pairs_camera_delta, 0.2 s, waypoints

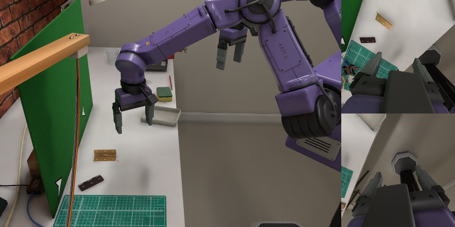R 206 -181 1026, -4 85 53, 69 -36 63, 94. L -110 32 887, -5 82 57, 88 -23 42, 88. Camera 673, 4 -85 -53

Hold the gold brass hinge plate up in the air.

R: position x=+0 y=+0 z=+0 rotation rx=+0.0 ry=+0.1 rz=-0.1 | L: position x=-62 y=+5 z=+31 rotation rx=+1.8 ry=+7.6 rz=+6.8
